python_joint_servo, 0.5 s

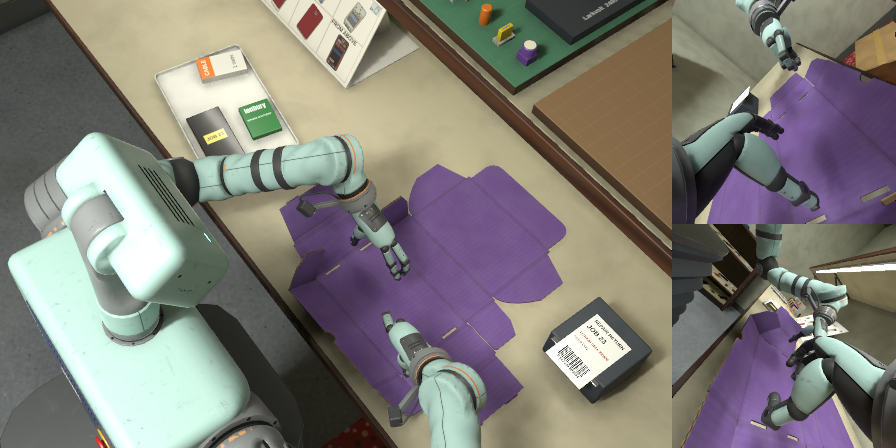R joints 22 53 -35 125 91 -56 -13, 355 -96 76, 9 30 -95, 23 92 31, 27, tips 13 12 91, 13 66 91, 5 37 62. L joints 34 25 -27 104 91 -96 -2, 434 54 64, 0 -5 -100, -20 98 -5, 81, tips 13 11 103, 17 -89 104, 3 -89 105. Torso joints 295. Base. Camera -35 -470 1312, 31 42 -85, 81 -59 0
right.servo_j([0.390, 0.918, -0.613, 2.179, 1.585, -0.980, -0.227])
right.gripper.move(0.027)
right.move_thumb(0.013, 0.012, 0.091)
right.move_index(0.013, 0.066, 0.091)
right.move_middle(0.005, 0.037, 0.062)
left.servo_j([0.601, 0.442, -0.472, 1.807, 1.581, -1.684, -0.026])
left.gripper.move(0.081)
left.move_thumb(0.013, 0.011, 0.103)
left.move_index(0.017, -0.089, 0.104)
left.move_middle(0.003, -0.089, 0.105)
torso.move(0.295)
base.move(0.000, 0.000, 0.000)

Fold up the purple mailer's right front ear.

right.servo_j([-0.074, 0.944, -0.368, 2.178, 1.986, -0.784, -0.921])
right.gripper.move(0.021)
right.move_thumb(0.014, 0.017, 0.090)
right.move_index(0.014, 0.062, 0.091)
right.move_middle(0.005, 0.037, 0.061)
left.servo_j([0.554, 0.328, -0.521, 1.667, 1.401, -1.565, -0.158])
left.move_thumb(0.013, 0.010, 0.103)
left.move_middle(0.004, -0.089, 0.106)
